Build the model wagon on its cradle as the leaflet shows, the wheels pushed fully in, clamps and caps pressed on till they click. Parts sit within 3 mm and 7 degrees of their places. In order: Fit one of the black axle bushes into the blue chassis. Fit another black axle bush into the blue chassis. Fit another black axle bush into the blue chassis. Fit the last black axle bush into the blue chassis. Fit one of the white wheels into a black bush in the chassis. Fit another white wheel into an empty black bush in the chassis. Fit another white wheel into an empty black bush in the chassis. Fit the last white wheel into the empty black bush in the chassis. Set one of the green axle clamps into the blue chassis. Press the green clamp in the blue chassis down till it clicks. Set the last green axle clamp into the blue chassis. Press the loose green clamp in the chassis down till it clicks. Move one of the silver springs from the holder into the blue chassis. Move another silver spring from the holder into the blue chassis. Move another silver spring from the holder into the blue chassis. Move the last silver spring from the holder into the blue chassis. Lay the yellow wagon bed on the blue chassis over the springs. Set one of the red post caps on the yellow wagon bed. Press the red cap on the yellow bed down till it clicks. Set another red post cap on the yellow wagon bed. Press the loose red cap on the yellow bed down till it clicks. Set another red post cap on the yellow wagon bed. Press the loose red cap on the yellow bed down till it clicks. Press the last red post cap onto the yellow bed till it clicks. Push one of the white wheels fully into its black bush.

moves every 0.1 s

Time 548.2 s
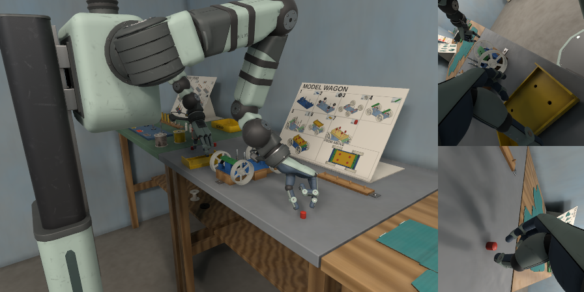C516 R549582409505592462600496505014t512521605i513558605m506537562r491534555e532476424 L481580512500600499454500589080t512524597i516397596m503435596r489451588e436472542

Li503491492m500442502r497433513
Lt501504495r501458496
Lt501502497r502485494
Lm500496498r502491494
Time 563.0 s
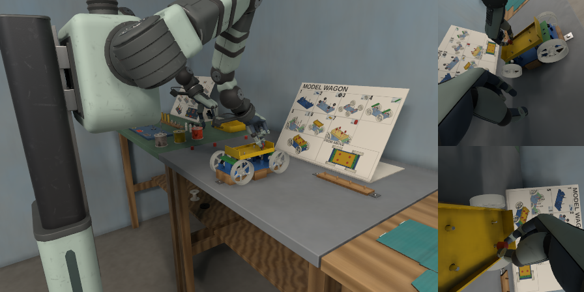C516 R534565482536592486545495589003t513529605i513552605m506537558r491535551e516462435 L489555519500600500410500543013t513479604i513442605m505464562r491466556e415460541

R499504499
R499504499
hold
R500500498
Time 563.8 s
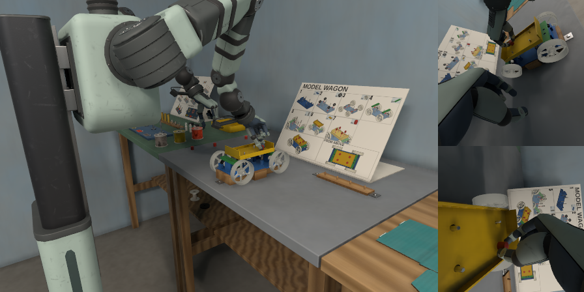C516 R534567482536592486545495589003t512529605i513552605m506537558r491535551e516463435 L489555519500600500410500543013t513479604i513442605m505464562r491466556e415460541

Rt500500501i500501500
Rt500499500
Ri500501500
Rt500499499i500501500
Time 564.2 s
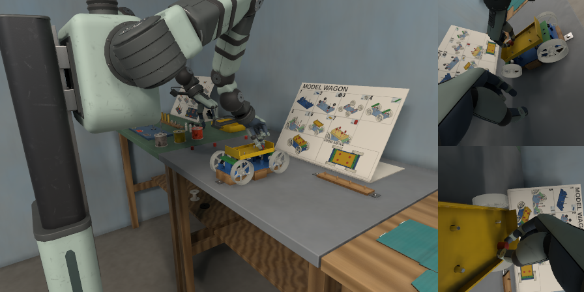C516 R534567482536592486545495589005t512528605i513553605m506537558r491535551e516463435 L489555519500600500410500543013t513479604i513442605m505464562r491466556e415460541

Rt500498500i500502500
Rt500497500i500502500
Rt501497500m500500501r500500501
R500498499m500500502r500499502
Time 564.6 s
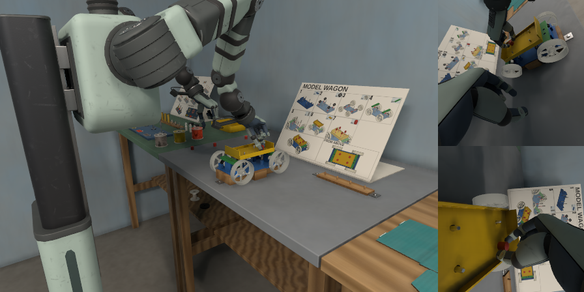C516 R534567482536592486545495589008t512526605i513555605m506537558r491535551e516463435 L489555519500600500410500543013t513479604i513442605m505464562r491466556e415460541

R500495499t500498500i499499500r500499503
R499492499t500499500i500499500m500500502r500499503
R499491499i500499500
R499493499m499500502
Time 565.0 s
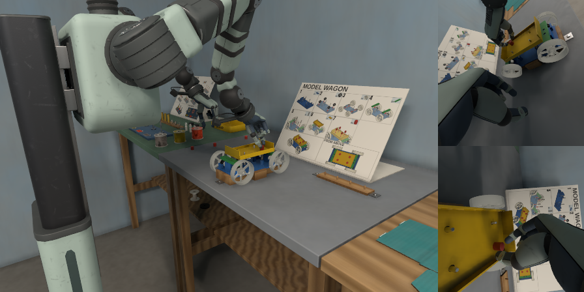C516 R534564483536592487545495589009t513524605i513555605m506537560r491534555e516461435 L489555519500600500410500543013t513479604i513442605m505464562r491466556e415460541

Rr500500501
Rm500500502
hold
Rm500500501
R500499498t500504500i500497500
R500498498t500505500i500495500
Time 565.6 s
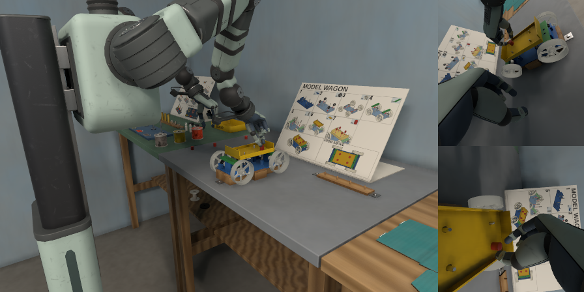C516 R534564483536592486545495589007t513526605i513554605m505537562r491534556e516460434 L489555519500600500410500543013t513479604i513442605m505464562r491466556e415460541

R500500499t500505500
R500504499t500505500i501495500
R500507499t500504499i500496499
R500507499t501512496i502488496m500500498r500500498
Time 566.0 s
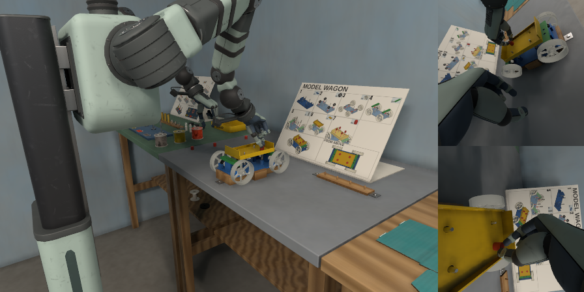C516 R534565483536592487545495589000t512530604i513549605m505537562r491534556e516462435 L489555519500600500410500543013t513479604i513442605m505464562r491466556e415460541

R499506498t501508497i501493497m500500497
R499507498t502506498i501494498r500500497
R500507498500501501500
R500506498
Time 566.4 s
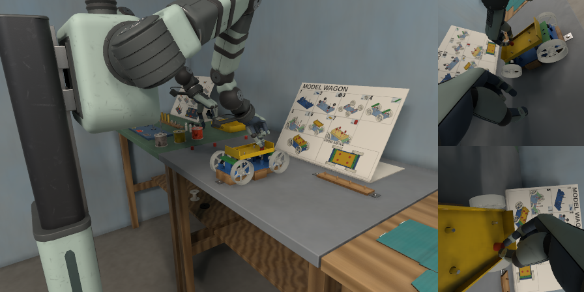C516 R534566483536592487546494589000t511530604i513548605m505537559r492534553e516462435 L489555519500600500410500543013t513479604i513442605m505464562r491466556e415461541

hold
hold
R500496498t501503499i500497499 L495502508503494500500
R500486495500499501500t500501500i500501500 L489506517506488499500
R503482484500496503500t500498500 L485510522508485499500
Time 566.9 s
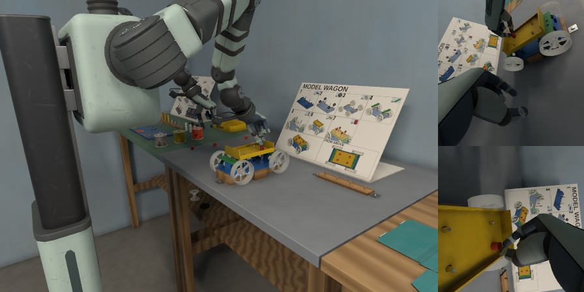C516 R534563482535593487546495589000t512533603i514546604m505537559r492534552e516460434 L487557523501600504406499535013t513479604i513442605m505464562r491466556e412461541

R506482472500492507500t500494501i499506501m500500501r500500501 L482514524509484499500
R510486461501489509500t500490501i499509501m500500502r500500502 L482517524509484499500
R513489455501487511500t501491501i499508501 L483519524509483500500
R513491454501487512500i500506500r500500502 L483521525509483500500
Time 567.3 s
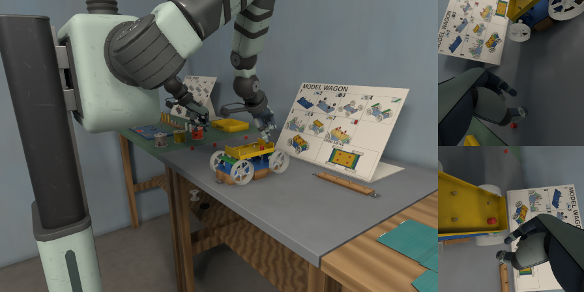C516 R537557467525596492532500595009t512524604i513554605m505537561r492534554e527452409 L480564535500599517401498510013t513479604i513442605m505464562r491466556e407465543

R512492454502487511500i500503500m500500501e526505418 L483521526510483499500
R511493455502487511500e517511421 L482522527510483499500
R511494456501487511500 L482523526509483499500
R511497460501488510500 L485521523508485499500
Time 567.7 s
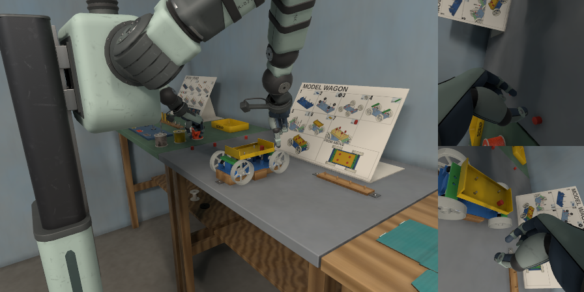C516 R541554448510599498514501599013t512521605i513557605m505537562r491534555e533455375 L473574548495595529401500484013t513479604i513442605m505464562r491466556e406473546

R509499466501490508500 L487519519507488500500
R507502475500492506500 L491515514505491500500
R504504485500495504500 L494511509504495499500
R501503492 L497506504502498499500
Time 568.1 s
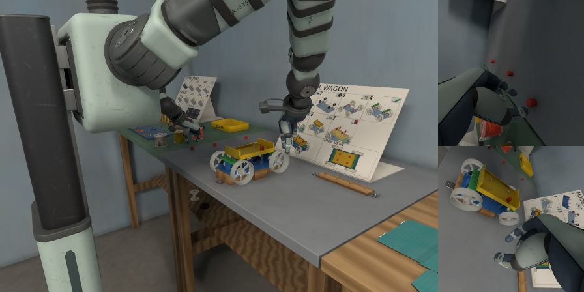C516 R544555437500600500501500600013t512521605i513557605m505537562r491534555e532459362 L469581555492593536405503470013t513479604i513442605m505464562r491466556e408479547

L498502501
R499499499
hold
L499500499
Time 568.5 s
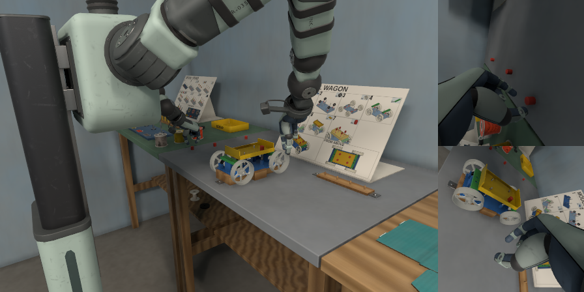C516 R544555436500600500501500600013t512521605i513557605m505537562r491534555e532459361 L469582555492593536405503470013t513479604i513442605m505464562r491466556e408480547

L499503499
L499507499500500501500
L500509499e506508502
L500509498e504509502
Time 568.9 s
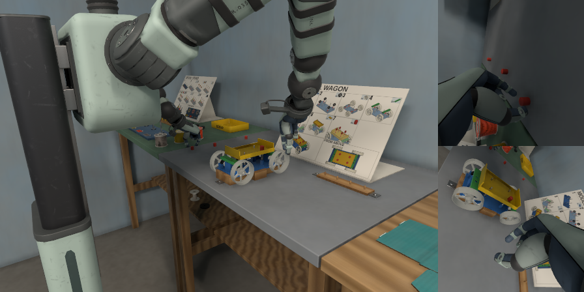C516 R544556436500600500501500600013t512521605i513557605m505537562r491534555e532459361 L469585555491593536405502470013t513479604i513442605m505464562r491466556e410481548

L499507499e505507501
L499504500e503502501
Le503502500
hold
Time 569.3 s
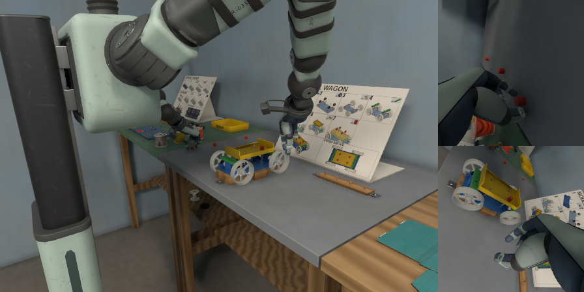C516 R544556436500600500501500600013t512521605i513557605m505537562r491534555e532459361 L469587555491593536405502470013t513479604i513442605m505464562r491466556e411483548

hold
hold
L499499499t500496500i500504500
Lt500495500i500505500
Li500505500
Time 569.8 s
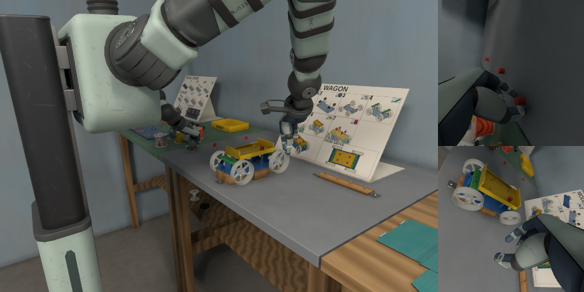C516 R544555436500600500501500600013t512521605i513557605m505537562r491534555e532459361 L469587555491593536405502470008t513476604i513446606m505464562r491466556e411483548

Lt499496500i500506500
Lt499496500i500506500
Lt500496500i501506500
Lt501498499i501503499r500500499
